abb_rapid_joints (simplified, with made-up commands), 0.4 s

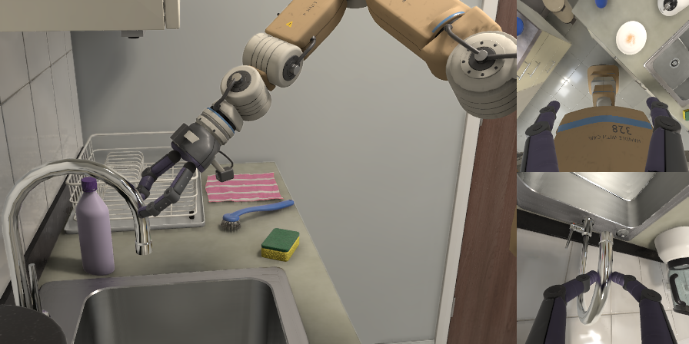R joints 34 127 -79 115 3 -6 22, 293 -680 283, 71 -29 -64, 38 92 0, 17, tips 0 -15 145, 0 19 145. L joints 151 -13 -133 56 70 104 26, 284 -4 543, 0 0 -100, 0 -100 0, 126, tips 0 75 146, 0 -74 147. Torso joints 681. Camera 783 -84 621, -74 -57 -35, -61 79 0
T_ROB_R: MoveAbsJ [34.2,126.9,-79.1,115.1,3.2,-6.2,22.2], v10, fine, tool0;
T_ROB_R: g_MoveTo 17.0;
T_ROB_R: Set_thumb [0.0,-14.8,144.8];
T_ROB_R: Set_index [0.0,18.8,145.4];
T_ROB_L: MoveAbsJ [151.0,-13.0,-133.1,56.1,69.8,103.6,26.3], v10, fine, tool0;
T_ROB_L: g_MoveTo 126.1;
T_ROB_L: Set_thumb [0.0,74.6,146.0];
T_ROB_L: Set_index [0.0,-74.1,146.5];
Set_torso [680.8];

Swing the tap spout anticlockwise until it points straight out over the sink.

T_ROB_R: MoveAbsJ [34.5,127.8,-79.9,116.1,3.6,-6.6,22.0], v10, fine, tool0;
T_ROB_R: g_MoveTo 24.4;
T_ROB_R: Set_thumb [0.0,-19.5,144.9];
T_ROB_R: Set_index [0.0,23.7,145.6];
T_ROB_L: MoveAbsJ [151.1,-12.9,-133.2,56.3,70.0,103.5,26.4], v10, fine, tool0;
